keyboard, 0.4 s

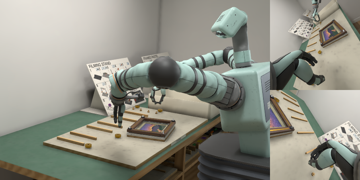R 137 463 1933, 0 100 0, -100 0 9, 10, tips 12 30 104, 18 52 105, 3 52 105. L -46 427 1426, 0 100 0, 17 0 -99, 42, tips 13 -12 104, 18 -66 105, 3 -67 105. Base. Camera 560, 1 20 98, 100 -4 0

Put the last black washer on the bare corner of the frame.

R> s93 x10
